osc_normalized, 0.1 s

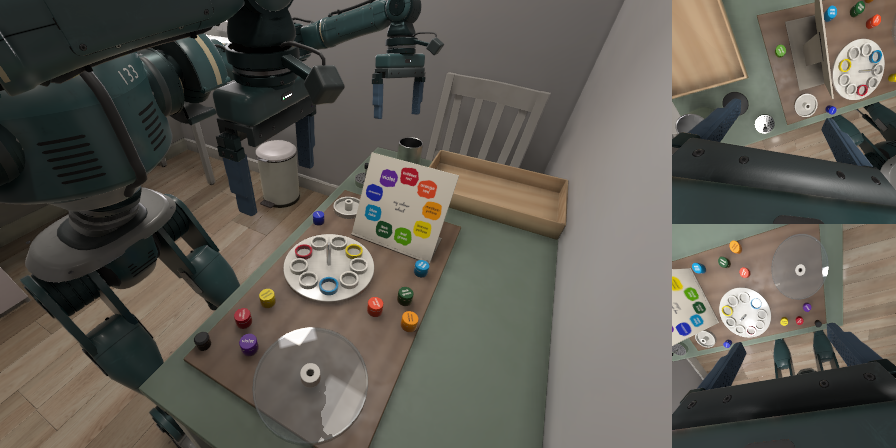R 415 31 339, 0 0 -100, 0 -100 0, 110. L 395 508 259, 15 -22 -96, -46 -88 13, 110. Base. Camera 653 -244 566, -38 67 -64, 87 49 0

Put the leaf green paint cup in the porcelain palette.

[0.000, 0.000, 0.000, 0.000, 0.000, 0.000, -1.00, 0.050, -0.027, -0.002, 0.018, -0.016, -0.092, -1.00, 0.000, 0.000, 0.000]
